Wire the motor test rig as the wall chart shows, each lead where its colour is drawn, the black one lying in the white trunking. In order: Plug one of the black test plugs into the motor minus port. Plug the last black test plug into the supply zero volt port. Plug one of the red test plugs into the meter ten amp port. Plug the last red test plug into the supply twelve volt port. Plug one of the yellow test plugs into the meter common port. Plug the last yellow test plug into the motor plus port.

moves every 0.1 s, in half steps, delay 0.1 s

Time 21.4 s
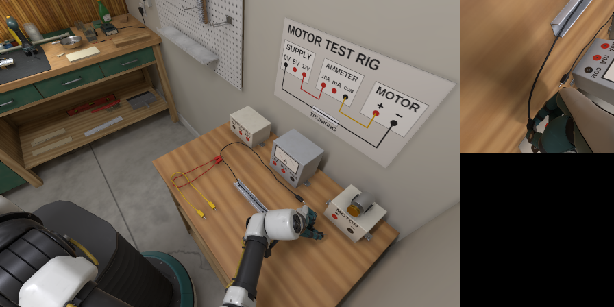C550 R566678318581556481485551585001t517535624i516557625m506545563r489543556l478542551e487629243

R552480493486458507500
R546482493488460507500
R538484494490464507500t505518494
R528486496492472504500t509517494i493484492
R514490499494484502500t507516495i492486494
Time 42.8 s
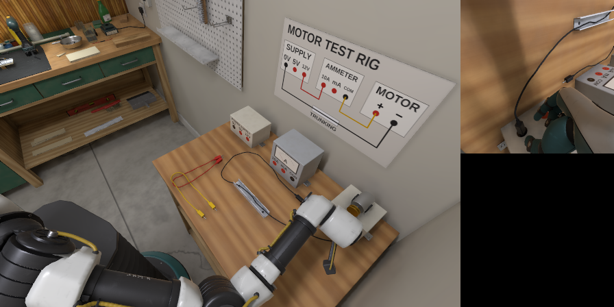C550 R584674321578562511446558561015t515526624i515569626m506543574r490540566l479539560e491633265

R460496504503530514500
R456496507505536516500
R454496507505538518500
R454498507505538518500
R454498507505538518500
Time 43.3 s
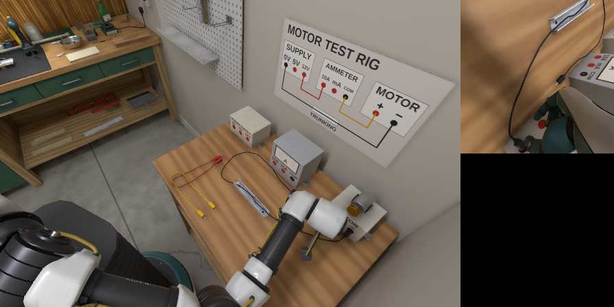C550 R575674322571570494457550575015t515526624i515569626m506543574r490540566l479539560e490634261

R456498509507540518500
R461498510507540516500
R465496514509540515500
R469496518509538515500
R475494522511538515500
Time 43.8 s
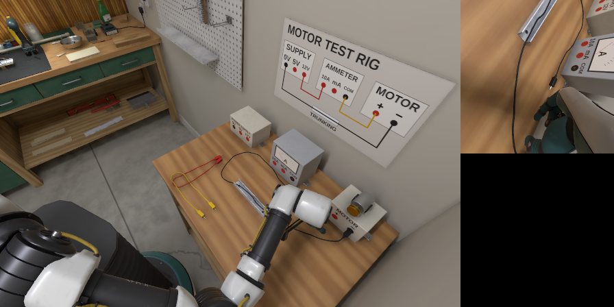C550 R566675324556580477478541589015t515526624i515569626m506543574r490540566l479539560e489636260

R479496523511538515500
R481496523513540513500
R481496523513538513500
R482494525513540511500
R483494523513538511500
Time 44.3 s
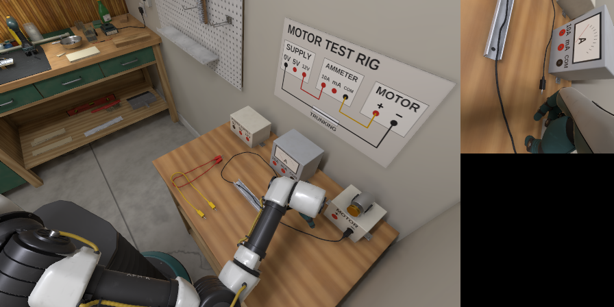C550 R561675329537588471503530595015t515526624i515569626m506543574r490540566l479539560e488640266

R484494525515538509500
R484494525517538509500
R486496527516538507500
R492500531516540507500
R498500534516540505500
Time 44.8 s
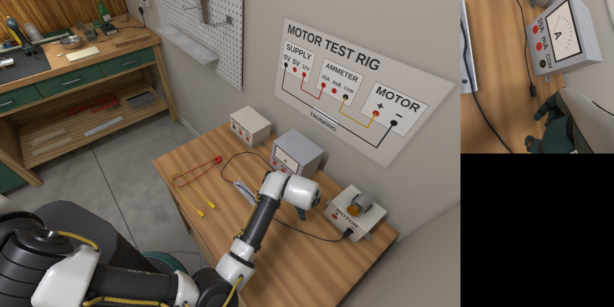C550 R557675336521594473531520593015t515526624i515569626m506543574r490540566l479539560e486643271

R502502538518538503500
R507504542518538503500
R509506542518538503500
R511504543518538501500
R511504543518538501500
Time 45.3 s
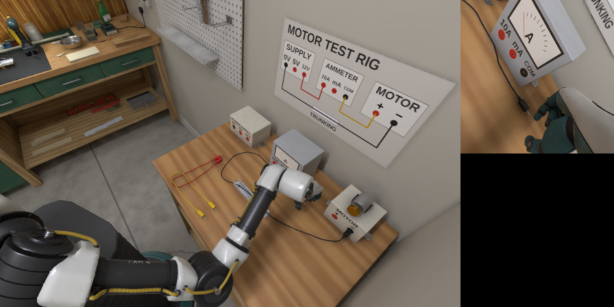C550 R558677344511598481556510582015t515526624i515569626m506543574r490540566l479539560e483648281

R511504543518538501500
R508504538514532501500
R506502530512524499500
R503500516506514500500
hold
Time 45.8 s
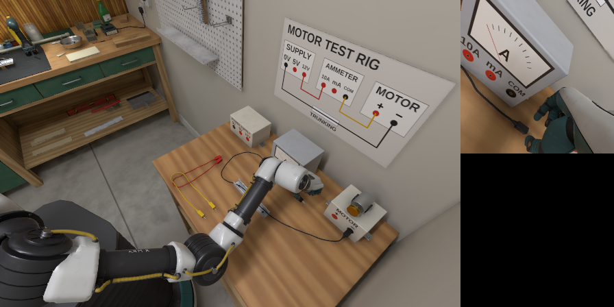C550 R561679355505600492578501563015t515526624i515569626m506543574r490540566l479539560e480649292

hold
R496496498
hold
R496504500
R496516500
R496526498
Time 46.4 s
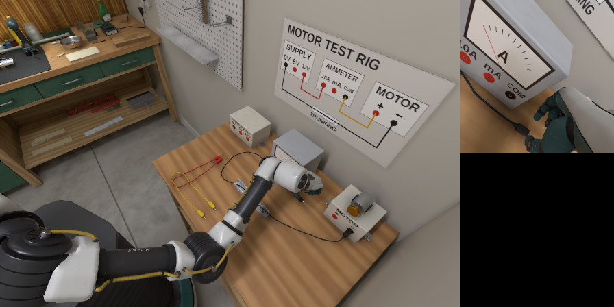C550 R561679355505600492578501562015t515526624i515569626m506543574r490540566l479539560e479649294

R498528498
R498526498500500498500
R498524500
R496518498
hold
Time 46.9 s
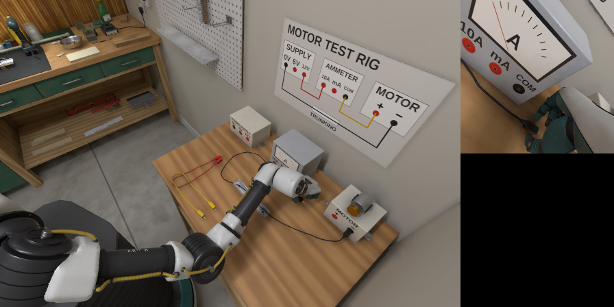C550 R561687355506600492578500562015t515526624i515569626m506543574r490540566l479539560e478651294

hold
hold
Rt500504501i500494500
hold
Rt500505500i500493500
Rt500506499i501492499
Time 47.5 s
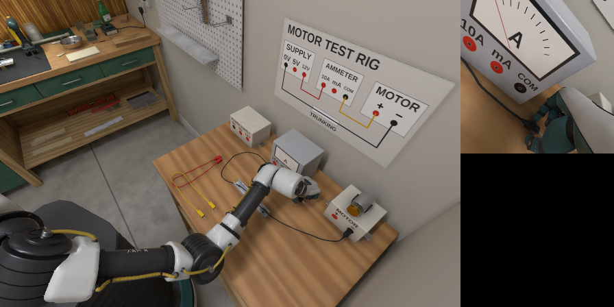C550 R561688355506600492578500562012t515528625i515566626m506543574r490540566l479539560e477652294

Rt500506499i501493499
Ri501493500
Rt499503500i500495500
Ri500497499
Rt500507497i501492496m500500497r500500498l500500498
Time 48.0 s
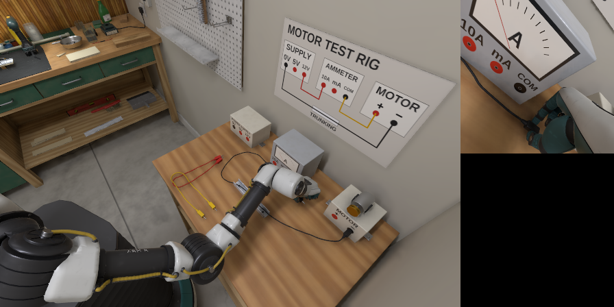C550 R561688355506600492578500562003t515533624i516559626m506544575r490540566l479539560e477652294

Rt502513495i502488494r500500497l501500497
Ri502487495m500500497
Rt502513496m500500497r500500497l501501497
R498492500m500500497r500500497
R498476500m500500497l500500498
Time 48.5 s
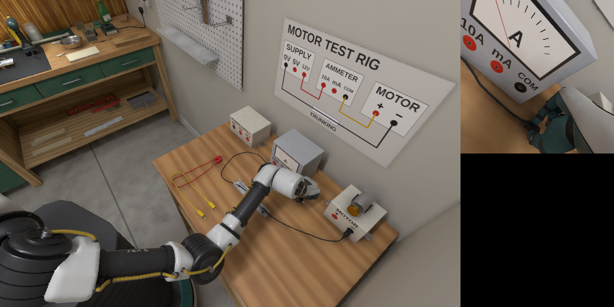C550 R561688355506600492578500562001t515535624i516558625m506544571r490540563l479539557e477652294

R498456500m500500497r500500497l500500498
R498442498
R498444498m500500497r500501497l500501498
R498462498
Rm500500497l500501498
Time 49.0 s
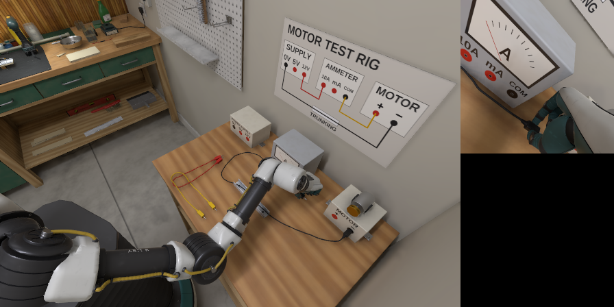C550 R561681355506600492578500562001t515535624i516557625m506544567r491540559l479540554e479650293

Rm500500497r499501498
hold
hold
R469506490500492500500m500501499r500502499l500501499
R445516479500484500500
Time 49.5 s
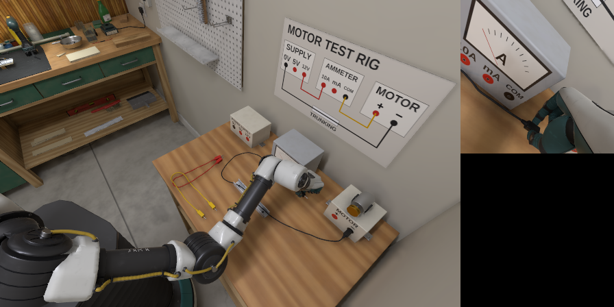C550 R561678355506600492578500562001t515535624i516557625m506544563r490541556l478541551e480649293

R432528474500482502500
R447528479502486502500
R467532488502492502500
R486532495
R494522498
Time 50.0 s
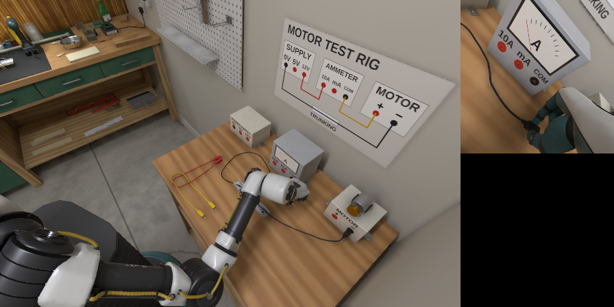C550 R550685351506600493571500570002t515535624i516557625m506545563r490543556l478542551e477655279

R498508500t501510497i501491497
Rt500503499i500497499
Rt500499500i500501500
Rt500497500i500503500
Rt500495500i499505500
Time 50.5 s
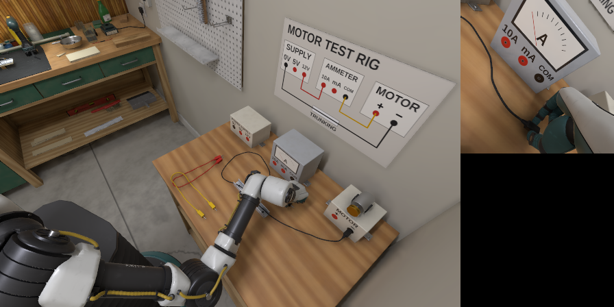C550 R550688351506600494571500570004t515533624i516559625m506545563r490543556l478542551e476656279

Rt500492500i499509500m500498504r500498504l500498503
Rm500499504l500499503
Rm500500506r500498507l501498506
R498492498m500500503l500499503
R496478498m500498505r500500504l501498503
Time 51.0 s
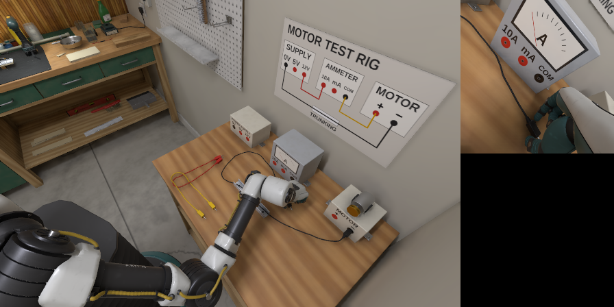C550 R550688351506600494571500570016t515525624i515568625m506544567r490541560l478541554e476656279

R496462500m500498504r500500502l501499503
R496452500m500499504r500500502
R498454500r500500502
R498468498l500500501
Rm500501501
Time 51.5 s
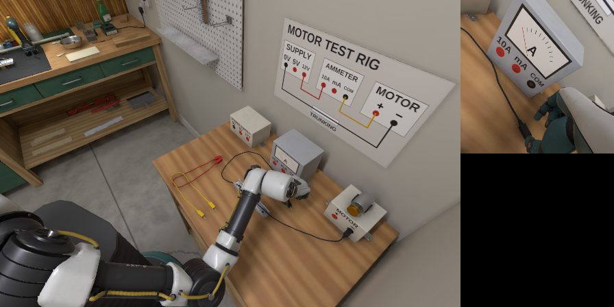C550 R549681351506600494571500570016t515525624i515569625m506542573r490540565l479539559e478654279

Rm500501501
Rm500501501
Rm500501501
R496496500496502496500
R496496502490508493500
R496498504483514489500
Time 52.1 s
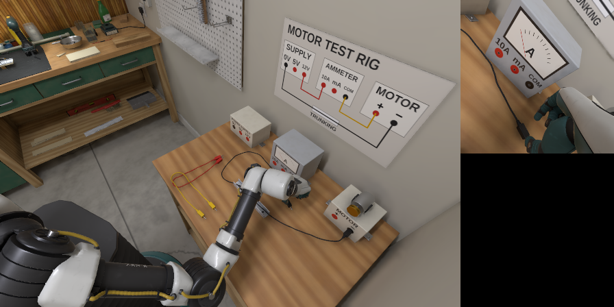C550 R549679351507599492572501570016t515525624i515569625m506543574r490541566l479539559e479653279

R496498506477518485500
R494498504473520484500
R494496506473522482500
R494496504473522482500
R494498504473522482500
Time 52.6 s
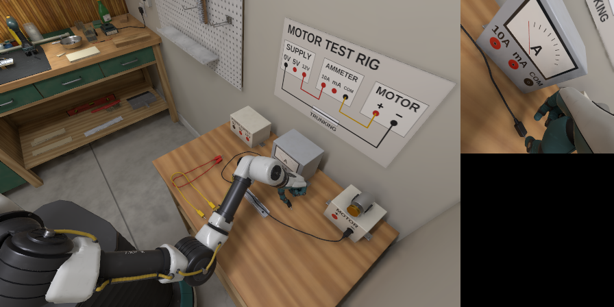C550 R549679352516595472582503557016t515525624i515569625m506543574r490541566l479539559e472657293

R494498504471522484500
R496500506471522484500
R496498506473522482500
R496500506473520482500
R496498504475518484500
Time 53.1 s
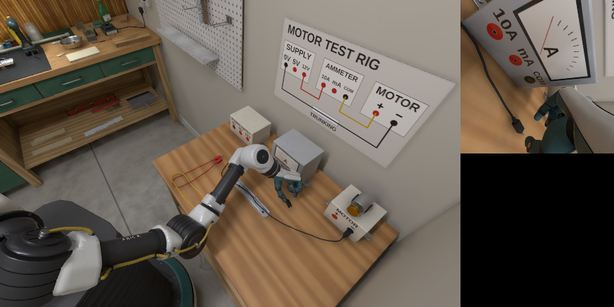C550 R549679352520585451591503542016t515525624i515569625m506543574r490541566l479539559e465656309

R496498504479516487500
R496496502487510491500
R498496500494506494500
R498496498498502498500
hold
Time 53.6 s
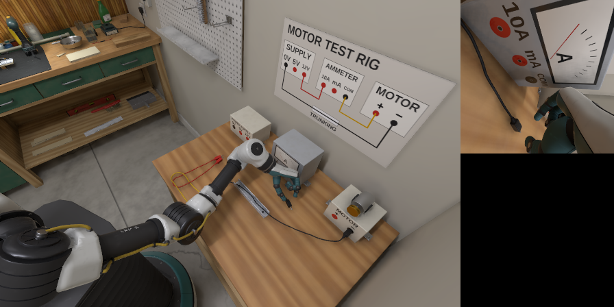C550 R549679353521575437595500532016t515525624i515569625m506543574r490541566l479539559e462653317

hold
R498510498
R498524498
R496532498
R496528500
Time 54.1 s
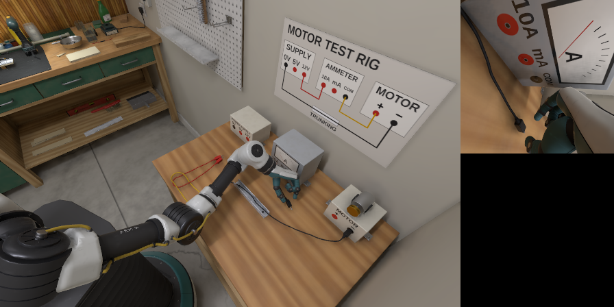C550 R549682352521574436595500531016t515525624i515569625m506543574r490541566l479539559e462653317

R498522500
R498520498
R498512498
hold
hold
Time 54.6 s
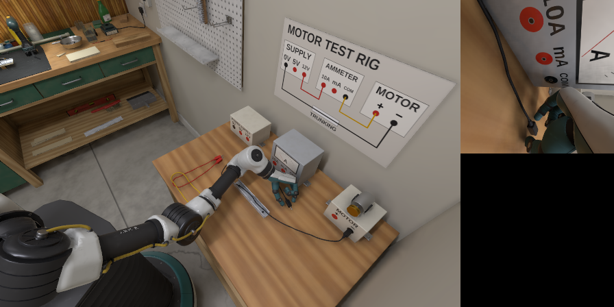C550 R549688352521574436595500531016t515525624i515569625m506543574r490541566l479539559e461654317

hold
Rt500503500i500496500
hold
Ri500495500
Rt500503500i500495500
Ri500495500
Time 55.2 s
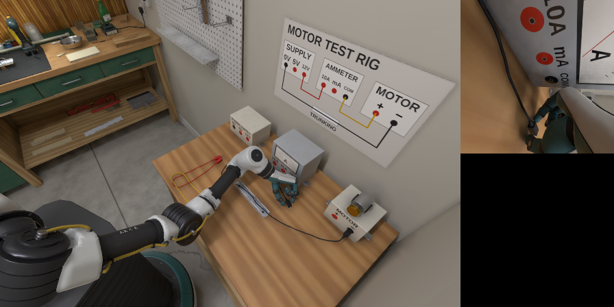C550 R549688352521574437595500531011t515528624i515565625m506544574r490541566l479539559e461654317

Rt500503501i501495500
Rt500503501i501495500
Rt500503500i501495500
Rt500505500i501495500
R498496498498500500500t500506500i501494500
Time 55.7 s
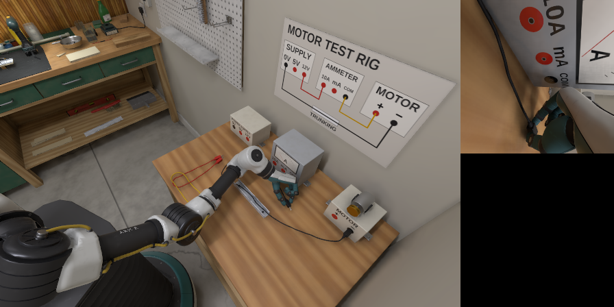C550 R549688352521574437595500531004t515532625i516558626m506544574r490541566l479539559e461654317

Rt500504499i500496498
Rt501508497i501491496m500500498r500500498l500501499
Rt501510496i501490495m500500497r500500497l501500497
Rt501506498i501494498m500500497
Rm500500497r500500497l501500497
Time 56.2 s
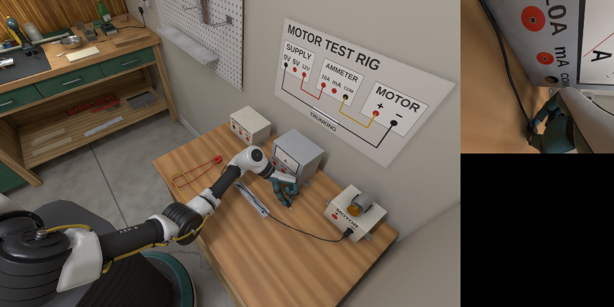C550 R549688352521574436595501531002t515533624i516556625m506544572r490541564l479539557e461654317

Rm500500497r500500497
R496484500m500500497l500500498
R498464500m500500497r500501497l500501498
R498448500
R498442498m500500497
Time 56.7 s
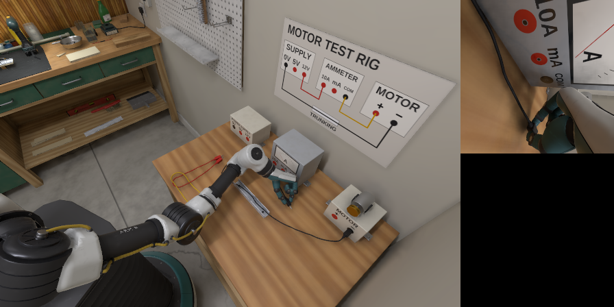C550 R549685352521574436595501532003t515533624i516557625m507544568r490541559l479540554e461654317

R496454498
hold
hold
hold
hold
hold
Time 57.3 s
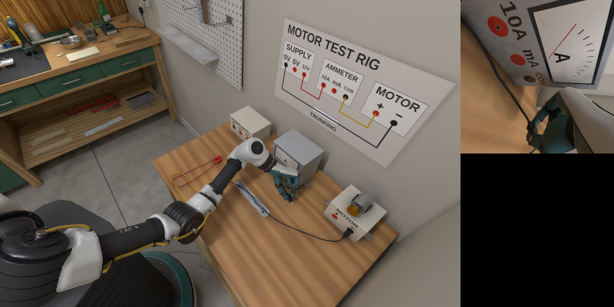C550 R549678352521574436595501531003t515533624i516557625m507544565r490541559l479540553e463653318

R490492505500490498500t500508498i501492498r499501499l500501499
R483488509500478498500t500509497i501492497m500501498r499501498
R475484514500464500500i502491497l500501498
R471482514500458500500t501509498r500501498
R469482516500456500500m500500499
R469484516500456500500
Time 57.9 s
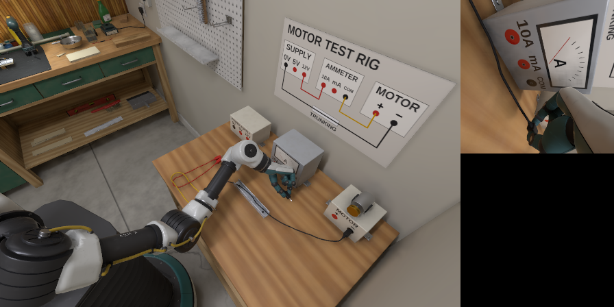C550 R546676355533574441587500549003t515533624i517556625m507545564r490542557l478541552e459659312

R471484518500456502500
R471484516500456502500
R471482516502456500500
R471482514502456500500
R471482516500456500500
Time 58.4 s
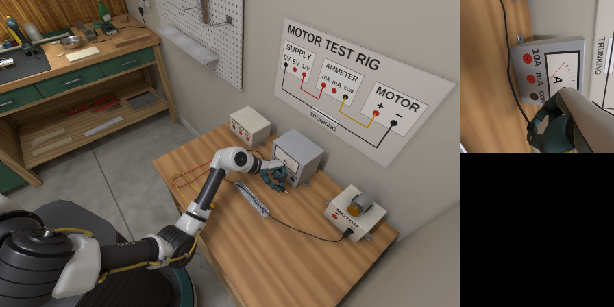C550 R540673360552574457564500577002t515533624i517556625m507545563r490543556l478541551e456665304

R471482516500456500500t502510497i501490497
R471484516500456500500t502509497i500491497
R473484514500456500500t503510497i501490497
R473482514500458502500t502509498i501491497
R473482514500458502500t502510497i502490496
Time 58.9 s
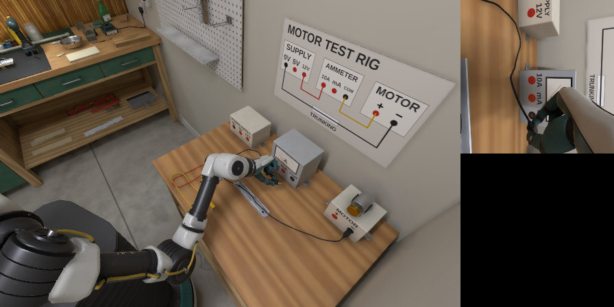C550 R535670364563574476536500593002t515533624i516557626m507545563r490543556l478541551e457668295

R473482516500456500500t501509498i502491497
R473484516500456500500t501511496i502489496
R475482516502456500500t501513496i502487496
R475482514502456502500t501515495i502485494
R475482514500456502500t502517494i503483493
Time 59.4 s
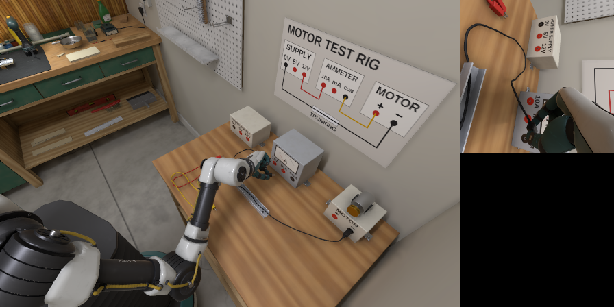C550 R529667369568574501497501600002t516534624i517557626m507545563r490543556l478541551e462667286

R475482514500456502500t502518494i503481492
R475482516500456500500t502520493i503481492
R475484516500454500500
R475482516500454502500t503519493i499481491
R475482516500456502500t506517494i494481491
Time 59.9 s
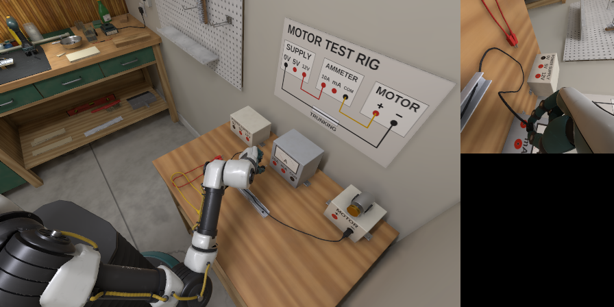C550 R524664373564574522466501594000t514535624i524555626m507545563r490543556l478541551e470661278

R475482520502456502500t510516494i492481490
R472486528502458502500t506516495i492484493
R465492548500466500500t507518494i500480491
R456502571500476500500t503517494i503483493
R451510589500490500500t501512497i502488496m500500499
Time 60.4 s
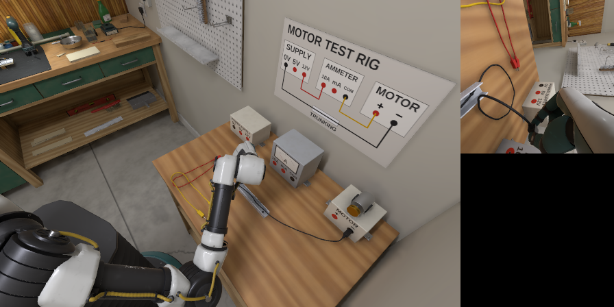C550 R517661380550574545433500574001t512534624i516555625m507545563r490543556l478541551e476657280

R452516593500500502500t501509498i501490497
R452518593500506500500t501510497i502489496
R454516591500508500500t501513496i502487495
R454516591500510500500t501515495i502485494
R456516591500510500500t502517494i502484493
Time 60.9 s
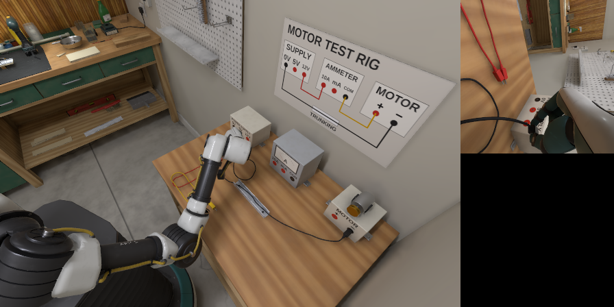C550 R506665402549574546432500573001t509533624i517555626m507545562r490543556l478541551e459662307

R454518591500508498500t504519494i503482492
R454516593500508498500t505520493i503480491
R454518591500508498500
R456516591500508500500t507519494i503482492
R461516581502508500500i501485493
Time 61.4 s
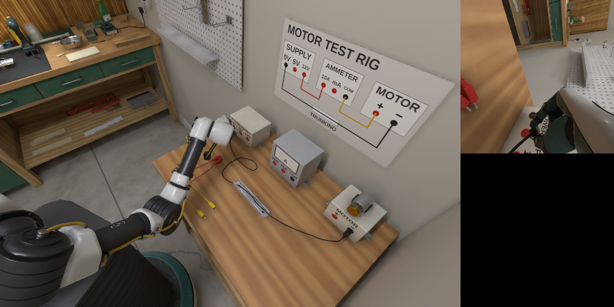C550 R496670424552575542437500577000t502536622i519551625m507545562r490543556l478541551e444657327

R466510568502508500500t516518495i502484492
R478506539
hold
Rt515517496i502487494
Rt513512498i501492497
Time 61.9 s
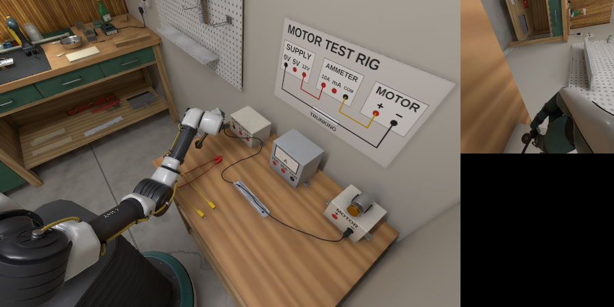C550 R489673438553575540440500580000t502535622i517551624m507545562r490543556l478541551e438650336

Rt512510499i501494498
Rt509511498
Rt505511498i502491497
R500498500t503511497
hold
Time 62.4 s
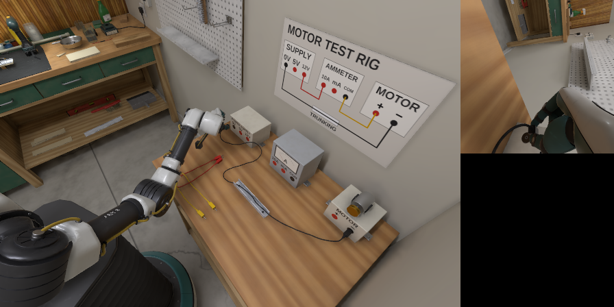C550 R490673438553575540440500580002t509533624i516554626m507545562r490543556l478541551e438650336

hold
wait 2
R498496498
R498498498t504509498i501491497m500500501
Rt504508498i501492497m500500502
Ri500493497r500500501l500500501
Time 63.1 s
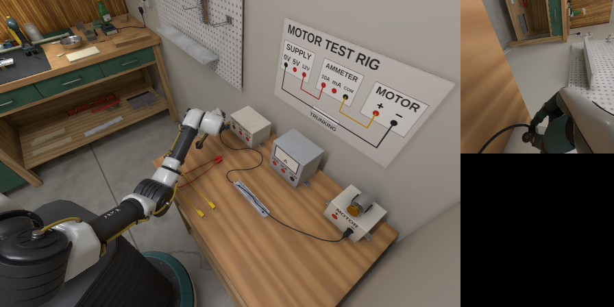C550 R490673438553575540440500580001t508533624i517555626m507545562r490543556l478541551e438650336

Rt504507499i500493498m500500502
Rm500499502r500499502l500499502
Ri501493498m500499502
Rr500499502
R496500500500504498500m500500501l501500501
